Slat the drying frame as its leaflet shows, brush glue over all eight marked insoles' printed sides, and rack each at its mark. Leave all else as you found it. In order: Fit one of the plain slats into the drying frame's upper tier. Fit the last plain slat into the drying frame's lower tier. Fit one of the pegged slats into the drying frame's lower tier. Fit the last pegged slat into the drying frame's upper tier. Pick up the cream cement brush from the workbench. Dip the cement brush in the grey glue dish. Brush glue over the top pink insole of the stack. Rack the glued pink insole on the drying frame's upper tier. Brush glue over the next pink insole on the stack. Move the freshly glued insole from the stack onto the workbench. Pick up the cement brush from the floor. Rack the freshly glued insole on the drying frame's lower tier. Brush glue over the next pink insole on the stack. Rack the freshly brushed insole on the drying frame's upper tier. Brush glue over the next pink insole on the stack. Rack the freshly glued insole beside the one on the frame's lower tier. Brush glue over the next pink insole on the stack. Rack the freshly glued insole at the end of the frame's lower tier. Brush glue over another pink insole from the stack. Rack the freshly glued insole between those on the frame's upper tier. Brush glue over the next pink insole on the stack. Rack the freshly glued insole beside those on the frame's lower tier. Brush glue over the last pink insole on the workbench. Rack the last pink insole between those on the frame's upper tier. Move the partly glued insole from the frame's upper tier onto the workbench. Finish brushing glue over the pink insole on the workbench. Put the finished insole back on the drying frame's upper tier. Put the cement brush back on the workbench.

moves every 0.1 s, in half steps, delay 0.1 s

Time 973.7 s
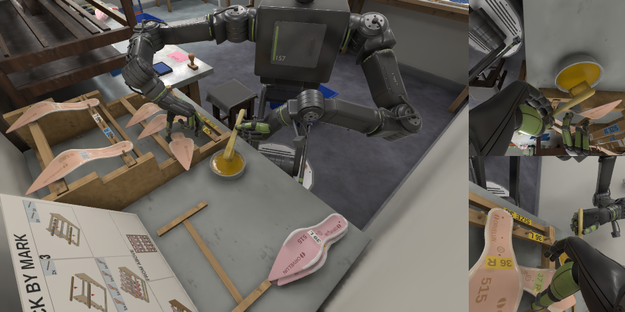C548 R457630393497597474598508519077t510493624i521586625m504585625r490540566l478539560e424582469 L502620385401507514490404475004t514462624i521445622m504441625r488445620l472435610e619611379

R503508503
R503510500
R502510501
R502508501
R502508501e500494497
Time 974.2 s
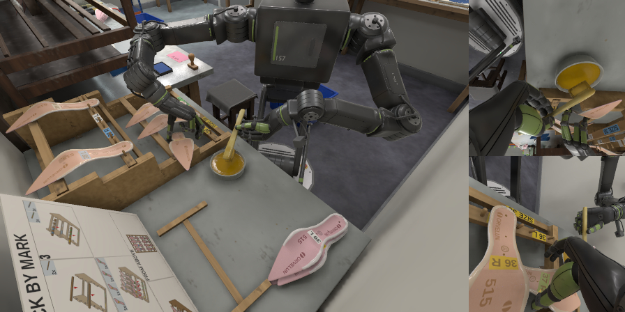C548 R457633393497597474598508519077t510493624i521586625m504585625r490540566l478539560e424582469 L502620385401507514490404475004t514462624i521445622m504441625r488445620l472435610e619611379

R503508500
R503506500
R503508503
R502508501
R502506501
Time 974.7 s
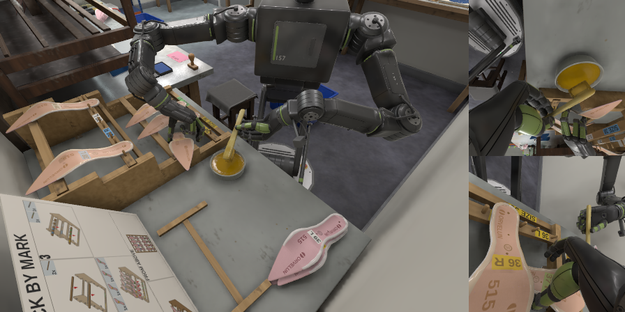C548 R457636393497597474598508519077t510493624i521586625m504585625r490540566l478539560e424582469 L502620385401507514490404475004t514462624i521445622m504441625r488445620l472435610e619611379

R502506501
R502506501
R502504501
hold
hold
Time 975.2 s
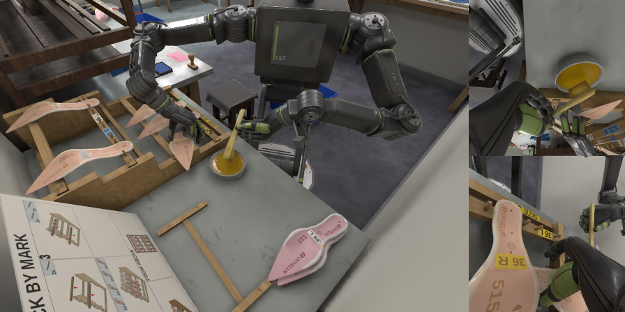C548 R457638393497597474598508519077t510493624i521586625m504585625r490540566l478539560e424582469 L502620385401507514490404475004t514462624i521445622m504441625r488445620l472435610e619611379

hold
hold
hold
hold
hold
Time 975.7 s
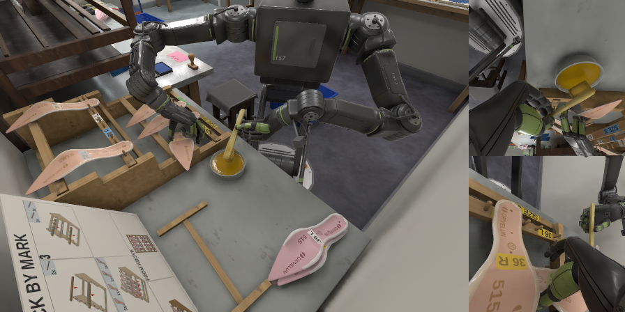C548 R457638393497597474598508519077t510493624i521586625m504585625r490540566l478539560e424582469 L502620385401507514490404475004t514462624i521445622m504441625r488445620l472435610e619611379

hold
Rt502508500
Rt502511501
Rt503512500
Rt503514500
